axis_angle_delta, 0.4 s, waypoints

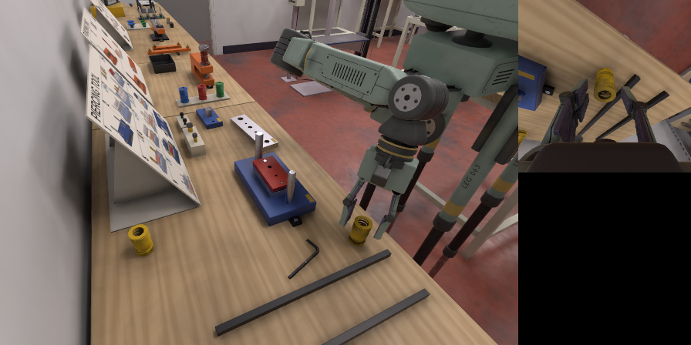R 522 169 56, 25 14 -96, -50 87 0, 55. Base. Camera 870 406 477, -33 -69 -64, -91 41 3

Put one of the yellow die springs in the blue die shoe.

position: 0.0 0.0 0.0; gripper: 2.2
base: 0.0 0.0 0.0
